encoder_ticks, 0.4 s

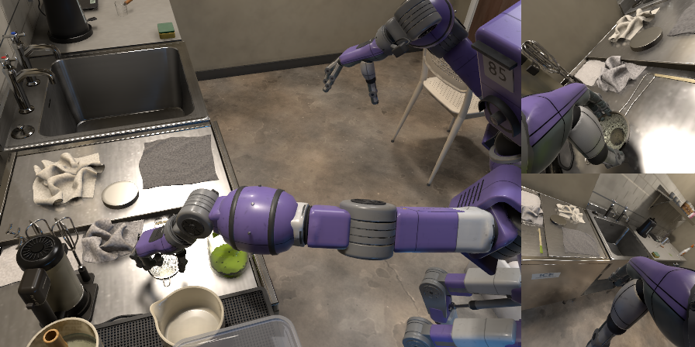R joints 156 13 -71 90 -96 108 -105, 484 36 263, 0 0 -100, 100 0 0, 96, tips 15 -12 123, 21 106 124, 4 106 125, -13 107 122. L joints -30 136 37 39 125 -47 6, 689 520 32, 0 0 -100, -94 -34 0, 59, tips 15 -9 124, 24 -83 126, 6 -83 125, -10 -42 57. Torso joints 280. Camera 233 894 787, 37 -65 -67, -87 -50 0
3827,2199,1245,3078,954,3274,856,96,15,-12,123,21,106,124,4,106,125,-13,107,122,1711,3594,2467,2493,3467,1515,2112,59,15,-9,124,24,-83,126,6,-83,125,-10,-42,57,280

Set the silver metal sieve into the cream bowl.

3827,2200,1245,3078,954,3274,857,96,15,-12,123,21,106,124,4,106,125,-13,107,122,1784,3589,2452,2523,3443,1472,2134,44,15,-20,124,24,-77,125,6,-76,124,-10,-43,56,280
